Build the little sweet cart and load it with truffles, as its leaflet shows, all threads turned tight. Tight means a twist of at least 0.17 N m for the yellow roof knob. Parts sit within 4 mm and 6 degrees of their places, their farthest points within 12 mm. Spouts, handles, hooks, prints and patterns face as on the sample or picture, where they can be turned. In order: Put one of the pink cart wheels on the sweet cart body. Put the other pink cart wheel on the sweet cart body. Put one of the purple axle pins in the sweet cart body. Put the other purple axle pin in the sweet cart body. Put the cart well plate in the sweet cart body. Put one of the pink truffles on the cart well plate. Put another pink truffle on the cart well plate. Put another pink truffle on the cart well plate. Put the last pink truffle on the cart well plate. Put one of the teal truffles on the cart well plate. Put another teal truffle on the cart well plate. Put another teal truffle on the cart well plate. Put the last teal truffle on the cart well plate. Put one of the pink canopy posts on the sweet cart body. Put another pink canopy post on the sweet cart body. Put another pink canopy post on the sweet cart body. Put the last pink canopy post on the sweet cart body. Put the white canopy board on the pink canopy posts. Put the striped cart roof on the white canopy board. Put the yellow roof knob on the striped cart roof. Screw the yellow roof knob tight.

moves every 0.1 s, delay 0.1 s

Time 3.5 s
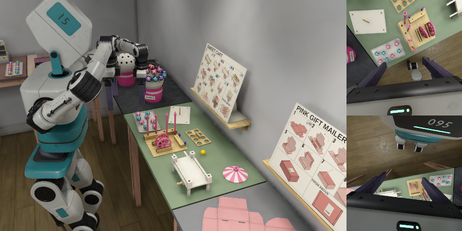C531 R433673563500600500497500600128e427617489 L460705634500600500503500400128e417650694

hold
B500500497
B500500490
B500500480
B500500470
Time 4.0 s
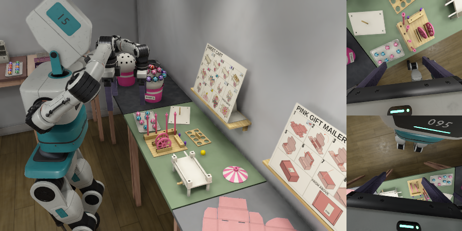C531 R433673562500600500499500600128e426617488 L461705632500600500501500400128e418650693

R500500499 L500500499 B500500460
B500500452
L500500499 B500500445
B500500438
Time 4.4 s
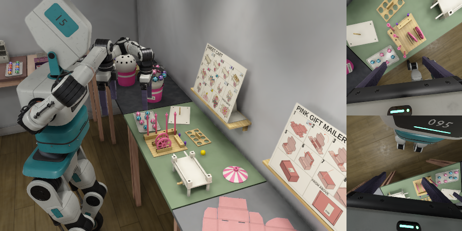C531 R431673552500600500513500599128e416617481 L468705617500600500488500401128e432650685

B500500432
R500500499 L500500499 B500500427
B500500424
B500500423
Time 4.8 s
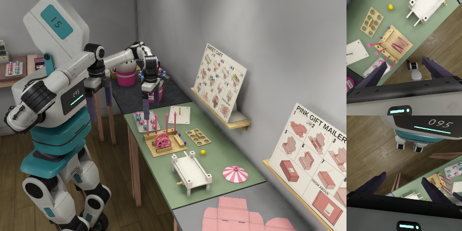C531 R424673536500600500534500594128e395617470 L474705592500600500467500406128e453650667

B500500422
B500500422
B500500425
B500500428
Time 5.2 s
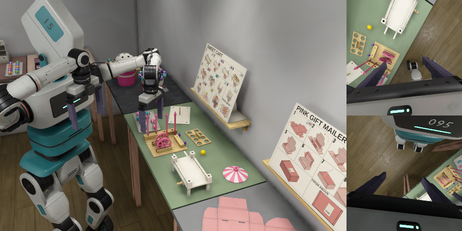C531 R413673521500600500555500583128e369617465 L475705564500600500445500417128e473650641

B500500433
B500500438
B500500445
B500500453
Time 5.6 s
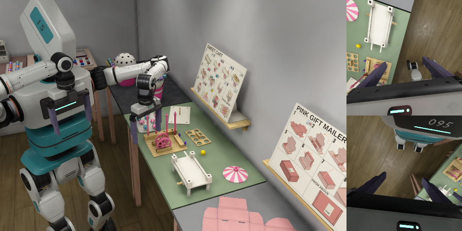C531 R401673511500600500571500570128e345617465 L471705540500600500429500429128e484650616

L501500501 B500500461
B500500470
R501500501 B500500480
B500500491
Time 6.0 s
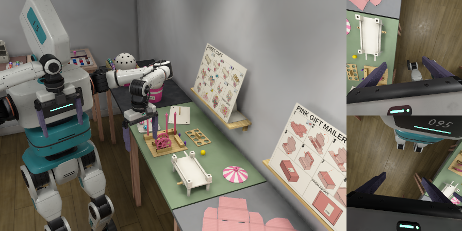C531 R394673507500600500578500562128e332617467 L466705528500600500422500438128e489650600

L501500501 B504500498
B514500500
B528500500
B541500500
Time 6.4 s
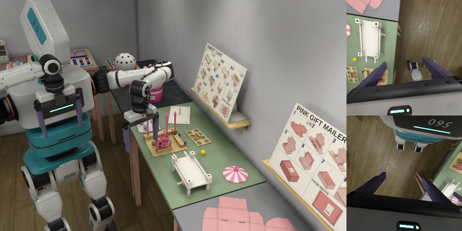C531 R396672504501600500579500561128e332617466 L468705525500600500421500439128e491650596

L501501498 B551500500
B557500499
B560500499
B559500499
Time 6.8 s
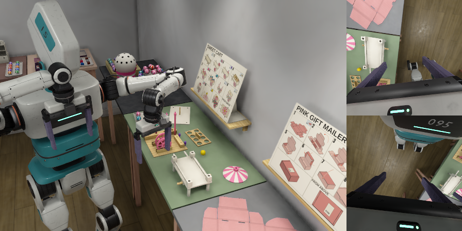C531 R410673485500600500579500561128e345617449 L483705506500600500421500439128e504650579

B554500500
B545500500
B534500500
B522500499
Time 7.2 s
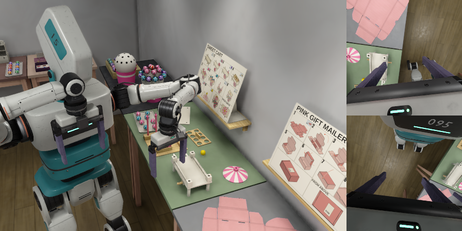C531 R424673467500600500579500561128e360617430 L497705487500600500421500439128e519650560

B509500500
B501500506
B500500516
B503500527
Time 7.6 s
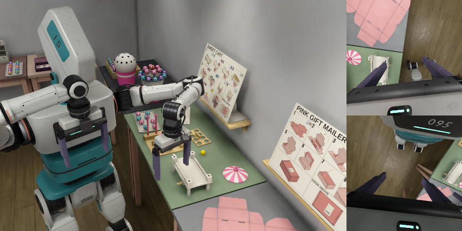C531 R427673465500600500578500562128e364617425 L499705486500600500422500438128e522650556

B506500537
L501501500 B508500547
R501500501 B510500556
L500500501 B510501563
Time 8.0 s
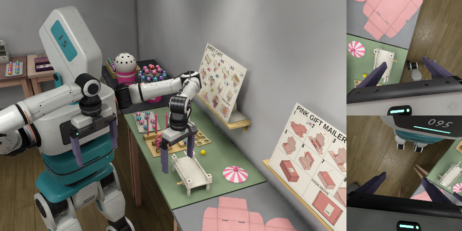C531 R437673468500600500570500572128e377617421 L506705498500600500430500428128e520650568

L501500501 B511501569
B511501573
B511501576
B511501576
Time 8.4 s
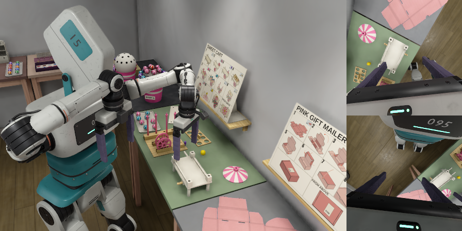C531 R454673476500600500553500585128e404617418 L515705521500600500447500415128e513650592

B511500576
B511500574
B511501570
B510501564
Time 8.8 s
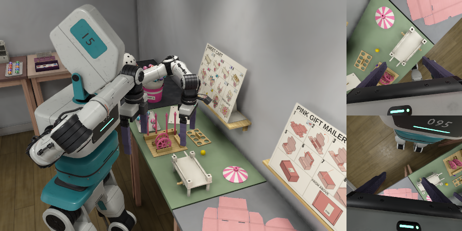C531 R468673488500600500532500595128e434617420 L517705546500600500469500405128e499650615

B509500557
B507500549
B506500540
L500500499 B504500529
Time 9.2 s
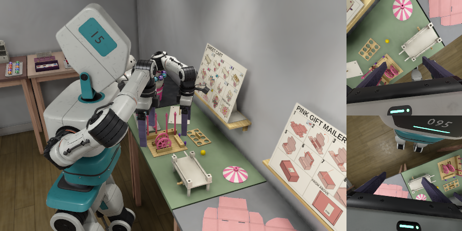C531 R477673499500600500515500599128e456617427 L515705564500600500485500401128e485650630

R500500499 B503500519
hold
L500500499
hold
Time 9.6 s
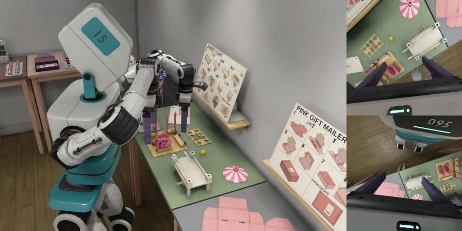C531 R479673503500600500510500599128e464617430 L515705569500600500490500401128e479650635

hold
hold
R505507502500504502460 L495505504500498500460
R511514503501508505460 L490511508500495500460
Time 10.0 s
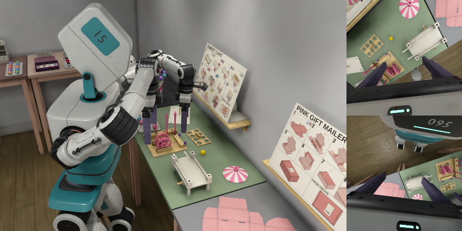C531 R479673503500600500511500599128e463617430 L514706569500600500490500401128e480650634

R516520506502511507460 L484518514500491500460
R519525507503513508500 L478524519500488500460
R521527508503514508500 L474528522500486500460
R522527508503515508460 L472529523500486500460
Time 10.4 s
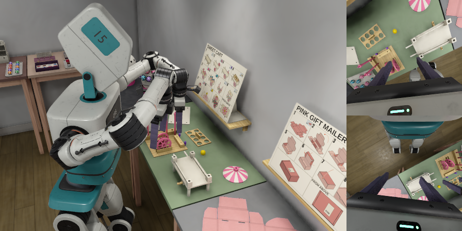C531 R487683505489599504529499596100e469623431 L506715576501600500505500400088e473654641

R521527508504515508460e512516503 L472530524500486501460
R521526508505514508460 L473530523500485501460
R522526508505514508460 L474529521500486500476
R522527509505515507460 L478528518500488500500
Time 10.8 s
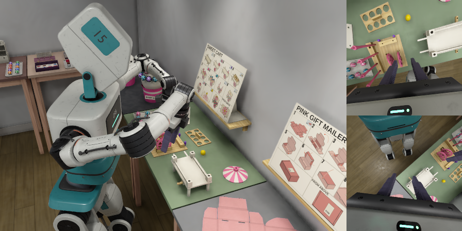C531 R496695509477596514550499587047e475631433 L494728586500600500527500404048e460661651

R522526509506515506461 L487524511500493501500
R523526509506514506500 L495519504
R524526509507515507500 L500510501500499500500
R523526510507515506500
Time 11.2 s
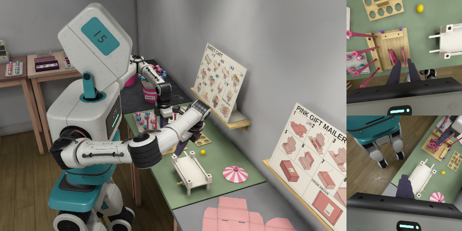C531 R506707513472592528568498573000e480641434 L489738590500600500536500407024e451665655

R523526509507515505500
R523526509507515505500e505522500
R524525509507514506500e504521502 L500500499
R524525510508514505500
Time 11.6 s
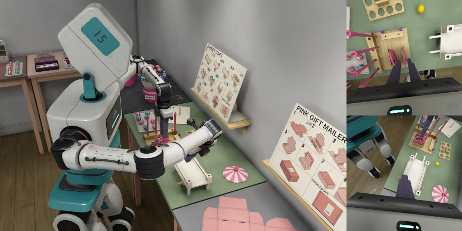C531 R517718517472585544583499555000e483652434 L489738590500600500537500407024e451665655

R524527509508515504500 L500500500
R521527508507514504500
R513524505505509503500
R505520502
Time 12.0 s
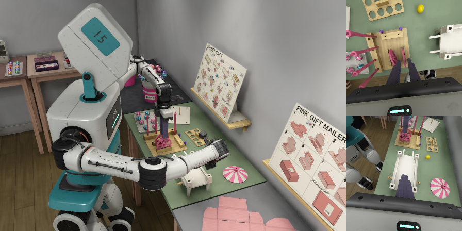C531 R526730520476577559593500537000e484664435 L489738590500600500536500407024e451665655

R501511500
R500504500
hold
hold
L500507500
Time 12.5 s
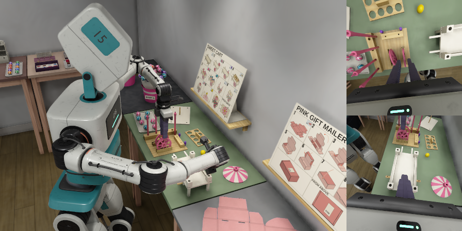C531 R527734521477577560593500536000e484668435 L489738590500600500536500407024e451665655

R500499500 L500513500
L499514500
L500512499
L500507500
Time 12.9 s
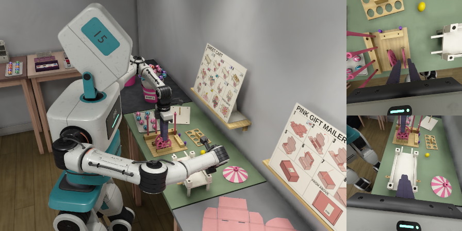C531 R527734521477577560593500536000e485667435 L489742590500600500536500407024e451666655

L500502500
hold
L500500500500500500476
hold
hold
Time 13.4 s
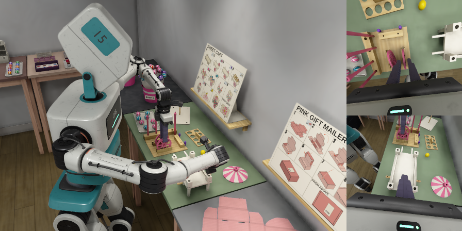C531 R527734521477577560593500536000e485667435 L489744590500600500536500407024e452666655

hold
hold
hold
R500502500 L500499500
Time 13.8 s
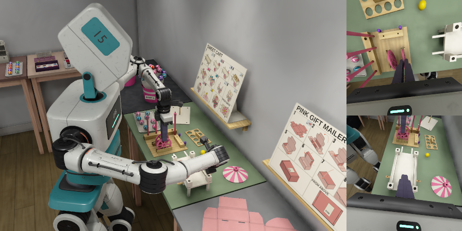C531 R527734521477577560593500536000e485667435 L489744590500600500536500407005e452666655

R500511500 L500494500
R500521500 L500488500
R500525500 L500481500
R500524500 L500473500500501500500
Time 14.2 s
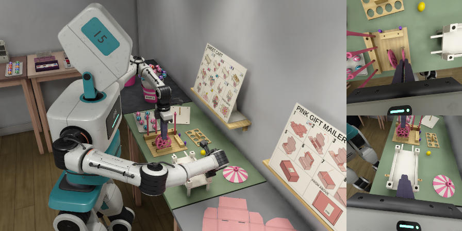C531 R527740521477577560593500536000e485670436 L489740590500600500537500407005e451666655

R500519500 L501463498500504500500
R500512500 L504455496500508501500e508487496
R500506500 L509452492501512501500e518482492
L515455487501515500500
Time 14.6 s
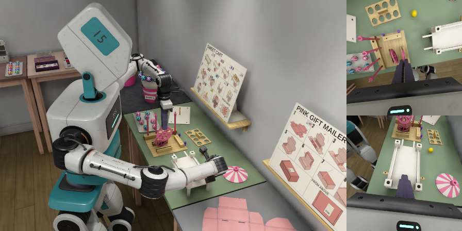C531 R527746521477576560593500536000e485675437 L490723589500600500528500404005e452662655

L521466481500517500500
L526478476500519501500
L529490474500519500500
L531498472500519500500
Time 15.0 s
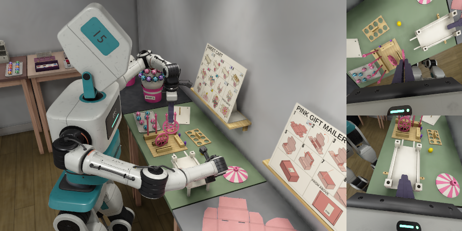C531 R527746521477576561593500536000e485675437 L500709580499600500501500400005e465655647

L531500472499519500500
L531500471499518499500e527492473
L531500472500518499500
L532501472500519499500
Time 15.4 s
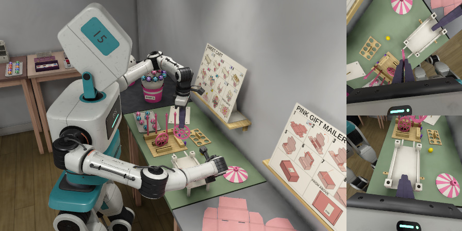C531 R527746521477576561593500536000e485675437 L513709567499600500473500404005e479652635

L532501471499519499500
L531501472499519499500
L531500472500519499500
L531501472500519499500
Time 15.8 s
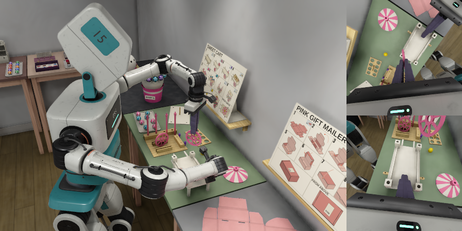C531 R527746521477576561593500536000e485675437 L527709555499600500446500416005e490651621

L530503472500518499500
L530506473499518499500
L528514475499519499500e511505469
L526525478500519499500e509509471
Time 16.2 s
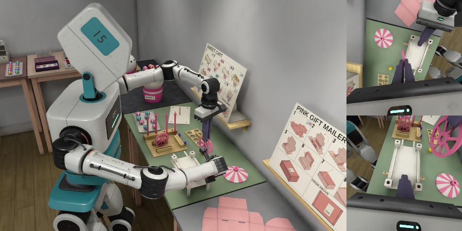C531 R527746521477576561593500536000e485675437 L539711542499600500424499435005e497652605

L522537482500517499500e507517477
L517547486500515499500e506524482
L511552492500513499500e504526489
L506552496500510500500e502525494
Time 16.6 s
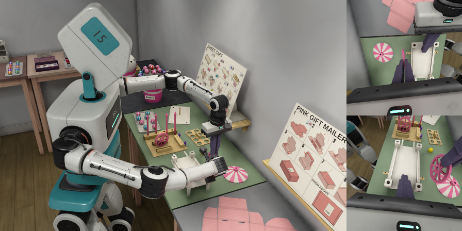C531 R527746521477576561593500536000e485675437 L548728534500600501410500456005e501659594

L503541499499506500500e501519497
L501528500499503499500
L501514500
L500505501500500500500
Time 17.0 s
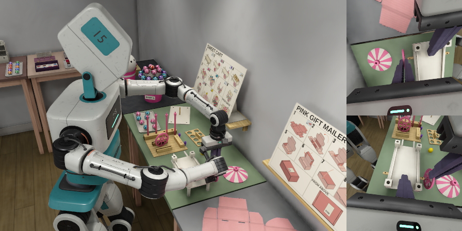C531 R527746521477576561593500536000e485675437 L548744534500600500407500464005e501668592

hold
hold
L500502500
L498504499
L495504498
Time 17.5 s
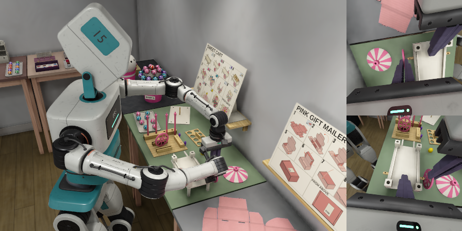C531 R527746521477576561593500536000e485675437 L548744534500600500407500464005e501669592

L492502497
L489500496
L487500495
L488501495
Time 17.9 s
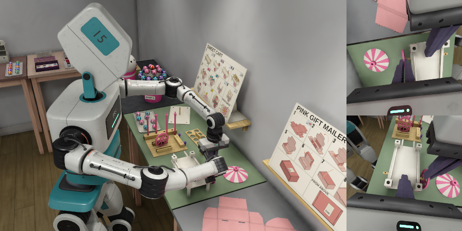C531 R527746521477576561593500536000e485675437 L545745532501600500407500464005e501669593

L490501496
L495500498
L499500499
hold
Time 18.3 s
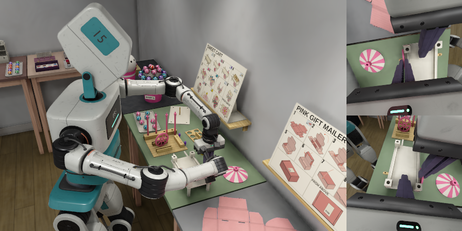C531 R527746521477576561593500536000e485675437 L540745531500600500407500464005e501669594

hold
hold
hold
L501501500
hold
hold
hold
L501501500500500500513
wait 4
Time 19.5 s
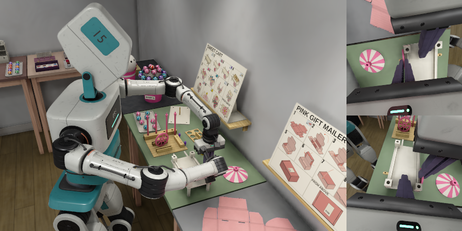C531 R527746521477576561593500536000e485675437 L540745531500600500407500464011e501669594

hold
L500495500
L500486500
L496481506500504500506
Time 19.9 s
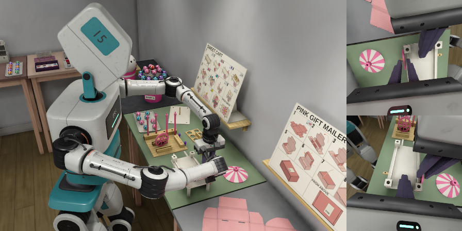C531 R527746521477576561593500536000e485675437 L540744531500600500407500464018e501669594

L488483516499510500500
Re500503501 L482488525498514500500e491491535
Re501499502 L478494530497517501500e487494539
L476498532498518501500
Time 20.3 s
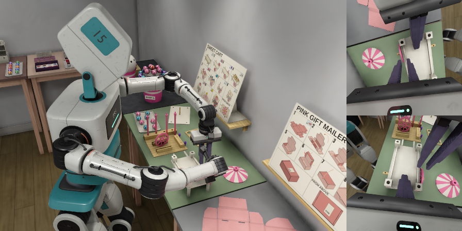C531 R527746521477576560593500536000e485675437 L536737537501600498403501477024e499665604

L476498532498517501500
L477498531498517501500
L476499532498517501500
L476499532498517502500
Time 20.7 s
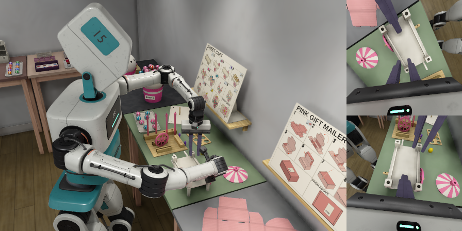C531 R527746521477576561593500536000e485674437 L525736551500600495400500504024e491665622

L476498532498518502500
L476498532498518501500
L476499532499517501500
L475499532499517502500
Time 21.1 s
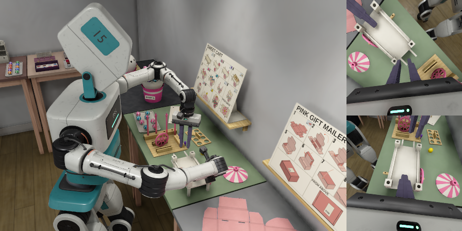C531 R527746521477576561593500536000e485674437 L514735565497600491405500531024e480665637

L476498532498517502500
L476498532498517502500
L476498532498517502500
L476499532498518501500
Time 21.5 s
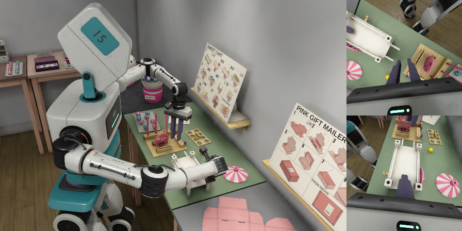C531 R527746521477576561593500536000e485674437 L503734580493599490416499554024e465666648

L475499533499518501500
L475499532499517502500
L476500532499517502500
L481505526499514502500
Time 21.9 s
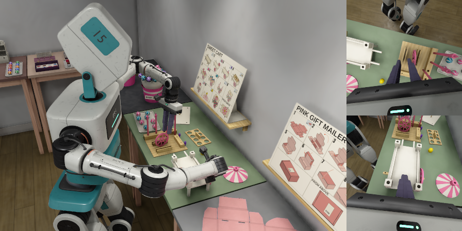C531 R527746521477576561593500536000e485674437 L492733594489599490433500575024e448666656

L491513513499509501500
L498514504500504501500
L500507502
hold
